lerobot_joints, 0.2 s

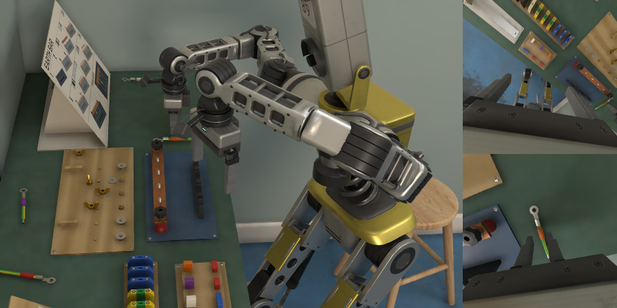R joints 106 123 -106 125 -98 93 35, 199 -484 44, 0 0 -100, -52 -85 0, 26. L joints 131 19 -101 85 -51 97 -115, 401 46 312, 0 0 -100, 0 -100 0, 110. Torso joints 337. Base. Camera 999 986 1152, -46 -67 -58, -84 54 4
{"right_j1.pos": 106.0, "right_j2.pos": 123.1, "right_j3.pos": -105.9, "right_j4.pos": 125.5, "right_j5.pos": -98.2, "right_j6.pos": 93.0, "right_j7.pos": 34.9, "right_grip.pos": 24, "left_j1.pos": 131.5, "left_j2.pos": 18.6, "left_j3.pos": -100.6, "left_j4.pos": 85.4, "left_j5.pos": -51.3, "left_j6.pos": 96.9, "left_j7.pos": -114.5, "left_grip.pos": 100, "t1.pos": 337.4, "forward.pos": 0.0, "left.pos": 0.0, "turn_left.pos": 0.0}

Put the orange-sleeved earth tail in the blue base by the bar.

{"right_j1.pos": 105.3, "right_j2.pos": 123.3, "right_j3.pos": -108.3, "right_j4.pos": 125.2, "right_j5.pos": -99.9, "right_j6.pos": 90.6, "right_j7.pos": 31.9, "right_grip.pos": 24, "left_j1.pos": 131.4, "left_j2.pos": 18.6, "left_j3.pos": -100.6, "left_j4.pos": 85.5, "left_j5.pos": -51.4, "left_j6.pos": 96.8, "left_j7.pos": -114.5, "left_grip.pos": 100, "t1.pos": 338.0, "forward.pos": 0.1, "left.pos": -0.1, "turn_left.pos": 0.0}
